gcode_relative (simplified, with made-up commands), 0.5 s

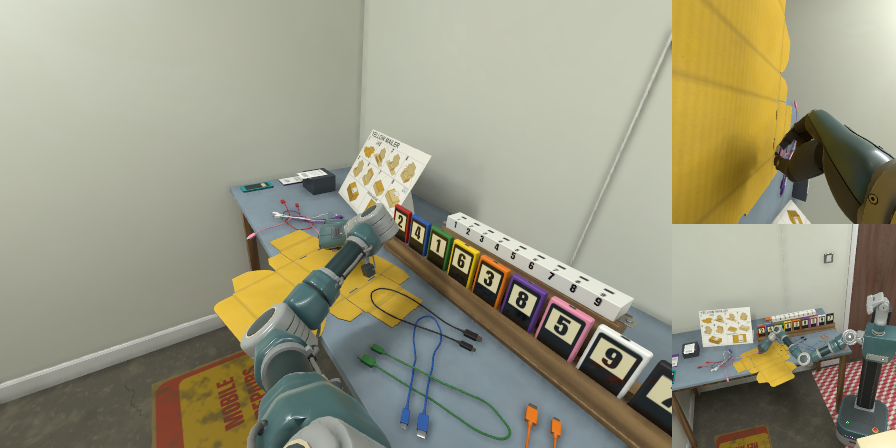R 143 -828 849, 4 -71 -70, 100 5 0, 3, tips 14 34 124, 16 59 124, 7 45 62, -10 43 56, -22 42 51. Base. Head -84 28. Camera 61 -97 1319, 9 -88 -47, -99 -11 0

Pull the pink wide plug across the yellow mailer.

G91 G1 X-13.7 Y21.0 Z-0.4 A0.4 B0.1 C-0.7 S0.0
